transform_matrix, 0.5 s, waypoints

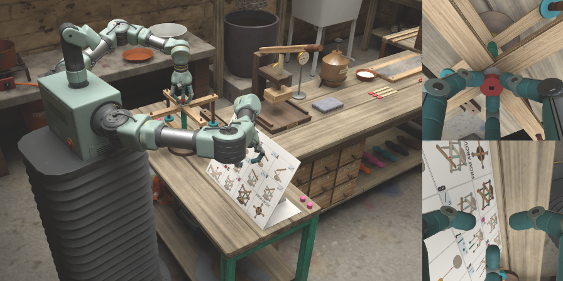R 438 -388 991, -1 0 -100, -68 73 0, 42, tips 0 -29 133, 25 14 133, -25 15 133. L 535 109 1014, 0 0 -100, -97 23 0, 19, tips 0 17 145, 17 -9 145, -14 -8 145. Base. Camera -490 -1278 1959, 54 63 -56, 76 -65 -1
right matrix: -0.731 -0.682 -0.008 0.438 -0.682 0.731 -0.004 -0.388 0.009 0.003 -1.000 0.991; gripper: 0.042; thumb: 0.000 -0.029 0.133; index: 0.025 0.014 0.133; middle: -0.025 0.015 0.133
left matrix: -0.232 -0.973 0.000 0.535 -0.973 0.232 0.000 0.109 0.000 -0.001 -1.000 1.014; gripper: 0.019; thumb: 0.000 0.017 0.145; index: 0.017 -0.009 0.145; middle: -0.014 -0.008 0.145
base: 0.000 0.000 0.000

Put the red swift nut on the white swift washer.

right matrix: -0.731 -0.682 -0.009 0.439 -0.682 0.731 -0.004 -0.388 0.009 0.003 -1.000 0.991
left matrix: 0.126 -0.992 -0.003 0.535 -0.992 -0.126 0.001 0.108 -0.001 0.003 -1.000 1.014; gripper: 0.025; thumb: 0.000 0.021 0.145; index: 0.019 -0.010 0.146; middle: -0.017 -0.010 0.146
